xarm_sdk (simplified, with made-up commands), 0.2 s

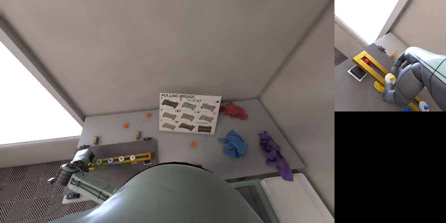R 270 522 98, 0 1 -100, 90 43 0, 14, tips 22 33 128, 23 78 130, 8 53 78, -14 50 69. Base. Head 10 53. Camera 103 13 948, 60 11 -80, 17 -98 0
arm.set_servo_cartesian([269.9, 522.4, 97.9, -180.0, -0.6, 115.3])
arm.set_gripper_position(100)
arm.move_thumb(22.3, 33.0, 128.3)
arm.move_index(23.3, 78.1, 130.1)
arm.move_middle(8.1, 53.4, 77.9)
arm.move_ring(-14.1, 50.1, 69.0)
base.move(0.0, 0.0, 0.0)
head.move(10.0, 52.8)

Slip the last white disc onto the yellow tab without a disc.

arm.set_servo_cartesian([270.1, 521.7, 97.5, -180.0, -0.4, 115.3])
arm.set_gripper_position(105)
arm.move_thumb(22.3, 32.0, 128.3)
arm.move_index(23.3, 79.0, 130.1)
arm.move_middle(8.1, 53.4, 77.8)
arm.move_ring(-14.1, 50.2, 69.0)
base.move(0.2, 0.0, 0.0)
head.move(9.9, 52.8)
